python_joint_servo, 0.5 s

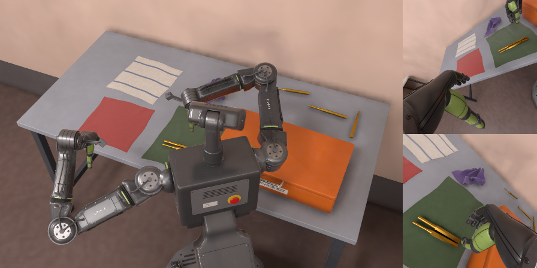R joints 111 16 -101 111 88 -93 129, 402 -16 136, -18 14 -97, 79 -57 -23, 34, tips 15 22 124, 21 71 126, 4 72 125, -12 72 121, -28 74 109. L joints 121 111 -80 129 106 -89 2, 271 402 232, 0 0 -100, -94 35 0, 96, tips 15 12 123, 21 -106 124, 4 -106 125, -13 -107 122, -28 -104 102. Torso joints 338. Base. Camera -917 248 1562, 66 -15 -74, -24 -97 -2
right.servo_j([1.936, 0.273, -1.768, 1.930, 1.541, -1.619, 2.250])
right.gripper.move(0.034)
right.move_thumb(0.015, 0.022, 0.124)
right.move_index(0.021, 0.071, 0.126)
right.move_middle(0.004, 0.072, 0.125)
right.move_ring(-0.012, 0.072, 0.121)
right.move_little(-0.028, 0.074, 0.109)
left.servo_j([2.104, 1.937, -1.401, 2.253, 1.852, -1.560, 0.031])
left.gripper.move(0.096)
left.move_thumb(0.015, 0.012, 0.123)
left.move_index(0.021, -0.106, 0.124)
left.move_middle(0.004, -0.106, 0.125)
left.move_ring(-0.013, -0.107, 0.122)
left.move_little(-0.028, -0.104, 0.102)
torso.move(0.338)
base.move(0.000, 0.000, 0.000)

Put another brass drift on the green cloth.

right.servo_j([2.038, 0.509, -1.786, 2.124, 1.515, -1.698, 2.218])
right.gripper.move(0.035)
left.servo_j([2.104, 1.938, -1.402, 2.251, 1.852, -1.561, 0.029])
